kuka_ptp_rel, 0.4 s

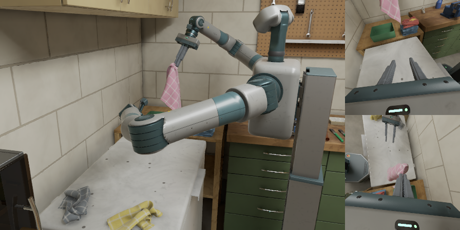R joints 108 55 -74 107 -70 84 -28, 588 -223 454, 28 43 -86, 96 -12 26, 2. L joints 76 56 -88 110 -58 42 -55, 562 112 173, 3 -82 -57, -100 -3 0, 49. Torso joints 764. Base. Camera -35 1243 665, 38 -87 -30, -91 -40 1

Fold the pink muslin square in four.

R: PTP_REL {A1 -2.53, A2 -6.49, A3 -0.97, A4 -2.18, A5 1.37, A6 -2.95, A7 0.94}
R: GRIP(2.0)
L: PTP_REL {A1 0.06, A2 0.04, A3 0.00, A4 0.09, A5 -0.03, A6 -0.01, A7 0.08}
